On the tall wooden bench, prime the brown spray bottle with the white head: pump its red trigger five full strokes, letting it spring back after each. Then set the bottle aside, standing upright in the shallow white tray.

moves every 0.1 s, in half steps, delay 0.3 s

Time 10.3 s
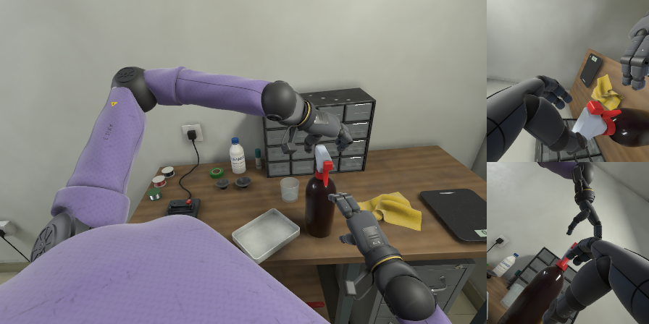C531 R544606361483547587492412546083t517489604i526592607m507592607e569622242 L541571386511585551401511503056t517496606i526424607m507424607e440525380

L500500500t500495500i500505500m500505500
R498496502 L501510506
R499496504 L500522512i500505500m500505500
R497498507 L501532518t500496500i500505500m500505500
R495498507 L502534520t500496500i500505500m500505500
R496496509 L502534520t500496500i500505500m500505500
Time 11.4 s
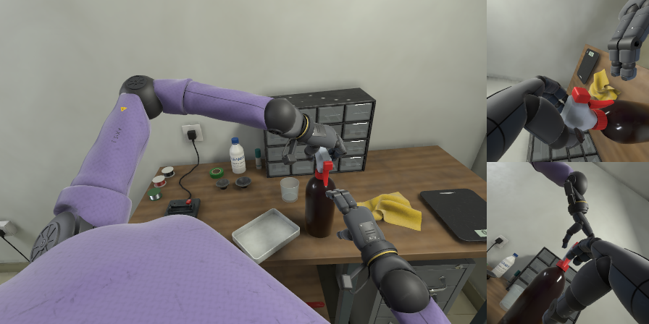C531 R543606364483547587492412546083t517489604i526592607m507592607e568622245 L542582393511585551401511503036t517487606i526435607m507435607e441530382

R496496509 Lt500495500i500505500m500499500
R497498509 L498498498t500495500i500505500
R497498509 Lt500495500i500506500
R497496509 Lt500495500
R497496509 Lt500500499
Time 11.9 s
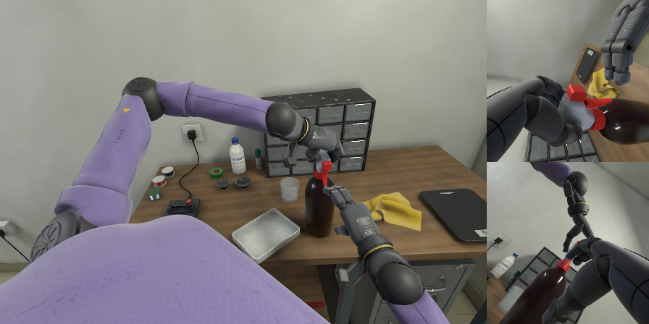C531 R543605367483547587492412546083t517489604i526592607m507592607e567621248 L542584394511585551401511503025t517481606i526440607m507440607e442531383

R497496509 Li500504499
R497496507 L500500498t501488497i500509497m500506498
R497496505 Lt502476493i500516494m500509497
R499498504 L499502496t503469489i500521491m500511496
R498498502 L497502496t503471489m500511496
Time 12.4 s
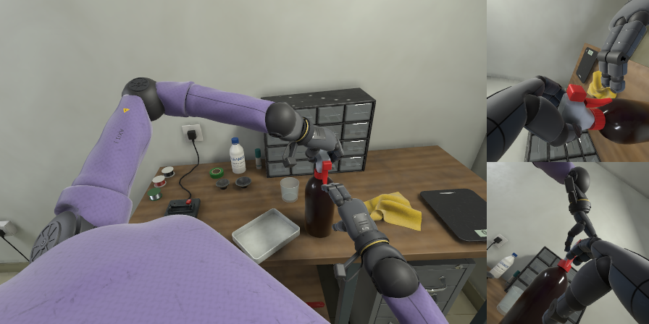C531 R542605370483547587492412546083t517489604i526592607m507592607e567620251 L542584394511585551401511503023t517479605i526441607m507441607e442532383

Lt503472489
L498502498m500512496
hold
hold
R501498514500498500500
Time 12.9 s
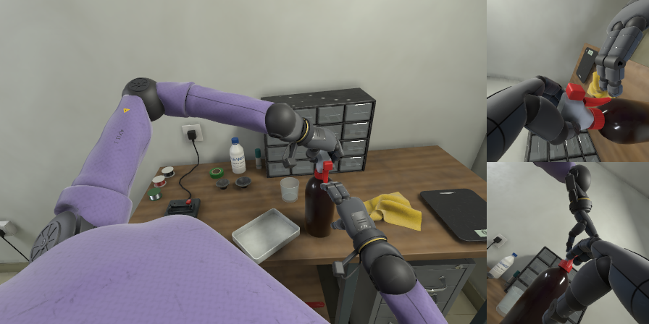C531 R542605371483547587492412546083t517489604i526592607m507592607e566620252 L542584394511585551401511503020t517476605i526441607m507441607e442532383

R501498528500496500500
R500496533
R501496528
R499496518
hold
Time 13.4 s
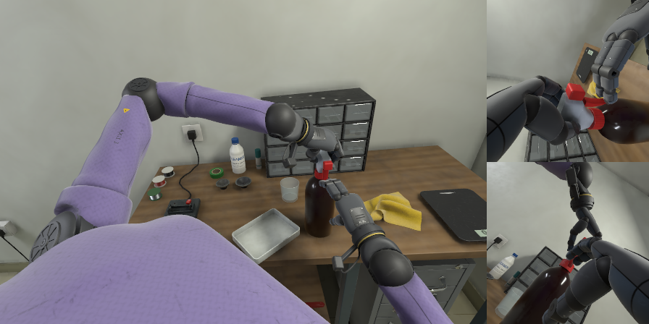C531 R542606375482547586491412546083t517489604i526592607m507592607e567618255 L542584394511585551401511503020t517476605i526441607m507441607e442532383

Rm500502500
Rm500503500
hold
R499498504
R499498506m500504499
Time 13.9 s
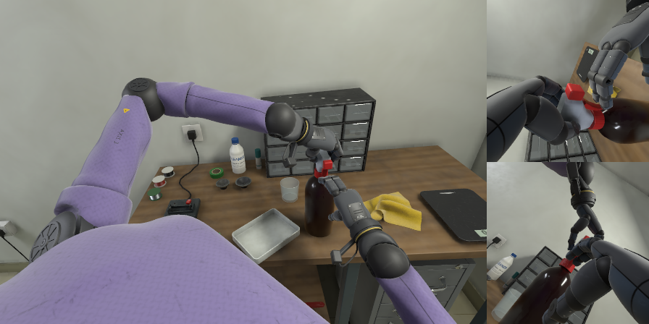C531 R542605378482546587491411545083t517489604i526590607m507590607e567616258 L542584395510585551401511502020t517476605i526441607m507441607e442532383

R499498506
Rm500505499
R499498504498500498500
hold
Rm500506499
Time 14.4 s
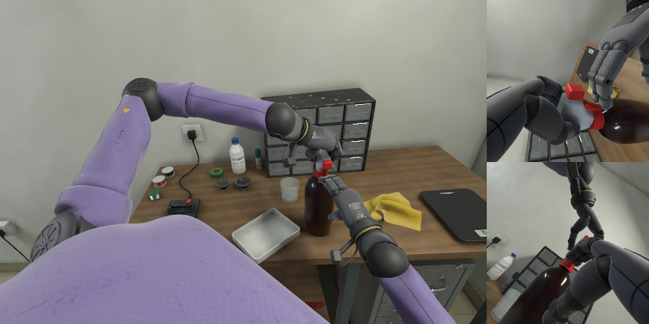C531 R542605379482546587491411545083t517489604i526590607m507590607e567615258 L542584395510585552401511502020t517476605i526441607m507441607e442532383

R498498500
R498496486m500507499
R497496472
R498496466
R498496468m500506498
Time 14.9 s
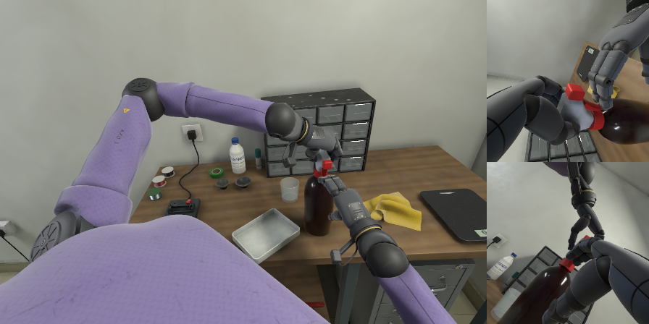C531 R542606379482546587490411545083t517489604i526591607m507591607e567615259 L542584395510585552401511502020t516476605i526441607m507441607e441532383

R500498478m500501499
Rm500499500
R500498510m500498500
R499498529
R498496535m500499500
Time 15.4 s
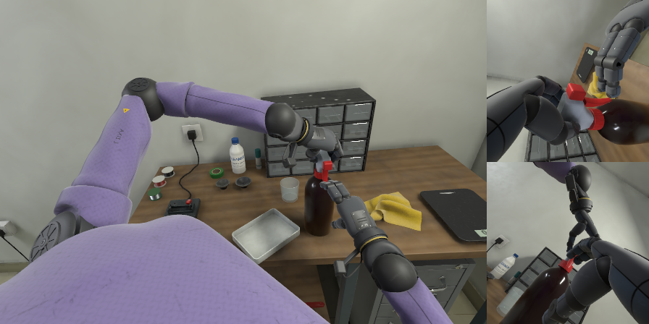C531 R542605372482547586490412546083t517489604i526594606m507594606e568618252 L542584394511585551401511503020t517476605i526441607m507441607e442532383

R497498531
R500498520
R499498506m500501500 L501502492498500500500
R498498488 L500502488
R497498470m500502500
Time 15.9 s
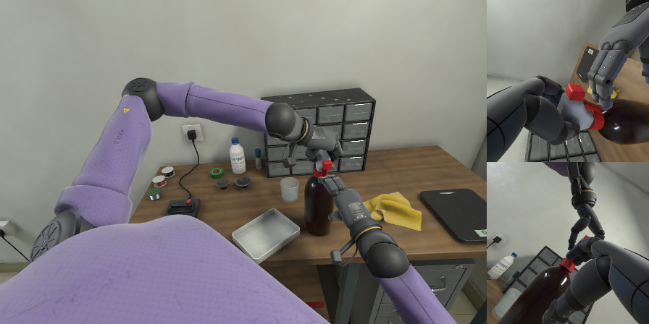C531 R542605379482546587490411545083t517489604i526591606m507591606e567615259 L542584395510585552401511502020t516476605i526441607m507441607e441532383

R498498464m500503500
R498498468
R498498478m500501500
hold
R500498512
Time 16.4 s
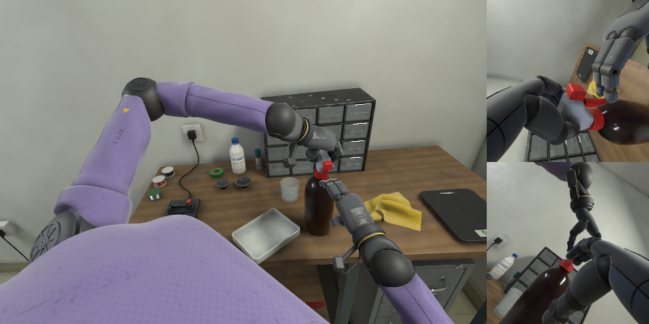C531 R542605373482547587490412546083t517489604i526592607m507592607e568618253 L542584394510585551401511502020t516476605i526441607m507441607e442532383

R501498528 Lt505473489
R498496535
R499498531m500499500
R500496520m500501500
R499498506m500501500
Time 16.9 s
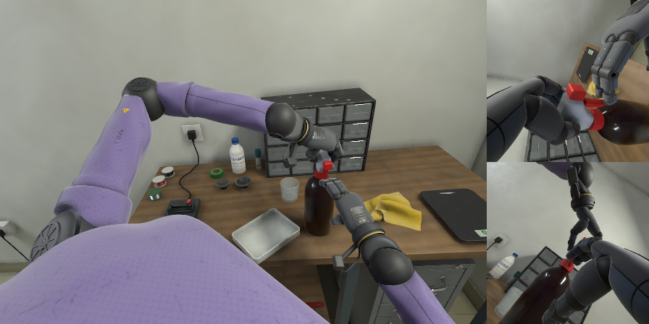C531 R542606377482547586490412546083t517489604i526592607m507592607e567616257 L542584394510585551401511502020t517476605i526441607m507441607e442532383

R498498488
R497498472m500503500
R498498464
R498498466m500503499
R498500478m500501500
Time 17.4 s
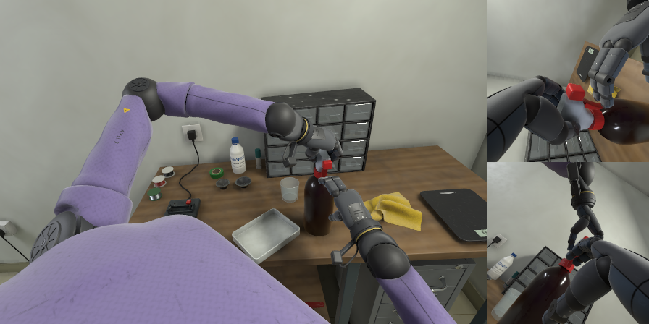C531 R542605376482546587490411545083t517489604i526591607m507591607e567617256 L542584395510585551401511502020t517476605i526441607m507441607e442532383

hold
R500498512
R501496528
R498496535
R499498531
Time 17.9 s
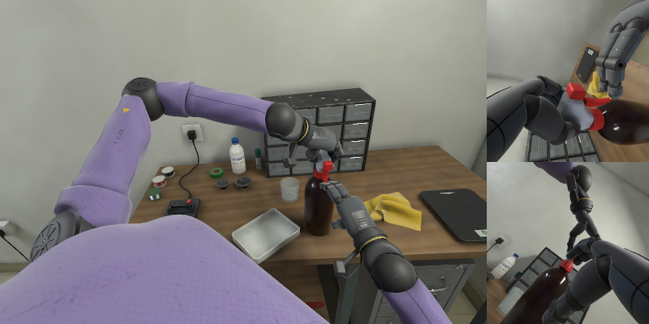C531 R542606372482547586490412546083t517489604i526592607m507592607e568618252 L542584394510585551401511502020t517476605i526441607m507441607e442532383

R500496520
R499498506m500501500
R498498488
R497498472
R498498464m500503499
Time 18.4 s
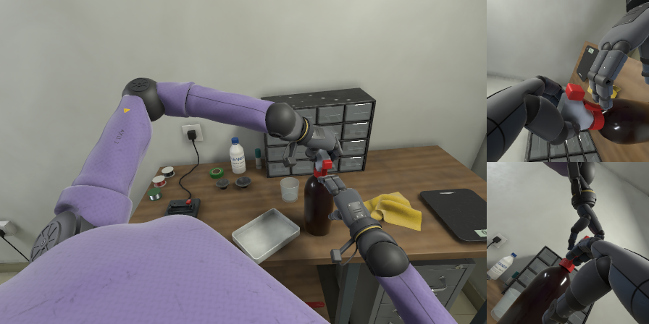C531 R542605379482546587490411545083t517489604i526590607m507590607e567615259 L542584395510585551401511501020t517476605i526441607m507441607e442532383

R498498466
R500498478
R501498492m500500501
R500498512m500499500
R499498529
